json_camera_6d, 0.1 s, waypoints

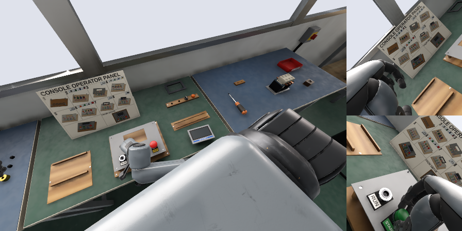R -209 190 638, -1 52 85, -74 -58 34, 19, tips 17 27 123, 25 63 124, 6 63 124, -14 43 57. L -530 205 374, 0 54 84, 14 83 -53, 19, tips 18 -21 108, 26 -70 109, 6 -44 75, -13 -40 67. Base. Head -33 57. Camera 716, 0 -54 -84
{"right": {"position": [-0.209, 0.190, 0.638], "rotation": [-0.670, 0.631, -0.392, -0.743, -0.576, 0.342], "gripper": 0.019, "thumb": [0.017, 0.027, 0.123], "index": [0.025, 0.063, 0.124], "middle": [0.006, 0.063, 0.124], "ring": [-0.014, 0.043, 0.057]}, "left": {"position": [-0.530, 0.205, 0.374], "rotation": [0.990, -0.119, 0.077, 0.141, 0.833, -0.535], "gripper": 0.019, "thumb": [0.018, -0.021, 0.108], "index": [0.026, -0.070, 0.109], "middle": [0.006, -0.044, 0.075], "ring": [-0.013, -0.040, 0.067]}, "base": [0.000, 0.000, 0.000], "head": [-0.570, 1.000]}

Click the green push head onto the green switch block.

{"right": {"position": [-0.208, 0.191, 0.639], "rotation": [-0.670, 0.632, -0.390, -0.743, -0.570, 0.352], "gripper": 0.005, "thumb": [0.019, 0.046, 0.118], "index": [0.024, 0.056, 0.122], "middle": [0.006, 0.055, 0.121], "ring": [-0.013, 0.043, 0.057]}, "left": {"position": [-0.532, 0.205, 0.375], "rotation": [0.991, -0.115, 0.075, 0.137, 0.832, -0.538], "gripper": 0.020, "thumb": [0.018, -0.022, 0.108], "index": [0.026, -0.070, 0.110], "middle": [0.006, -0.044, 0.074], "ring": [-0.013, -0.040, 0.067]}, "base": [0.000, 0.000, 0.000], "head": [-0.569, 1.000]}
